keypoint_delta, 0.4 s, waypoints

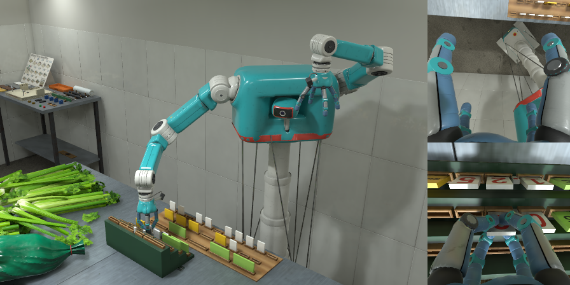R -260 981 1583, 2 100 -7, 11 -7 -99, 5, tips 0 -8 121, 9 0 123, 0 10 123, -9 0 123. L 365 442 1504, 0 100 0, -99 0 -14, 126, tips 0 73 123, 73 0 123, 0 -73 123, -73 0 123. Base. Camera 1063, 0 36 93, 100 -1 0

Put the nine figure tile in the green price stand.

R500504500501500496500501506t500519486i469500469m499469471r532500471 L500500500 B500500500
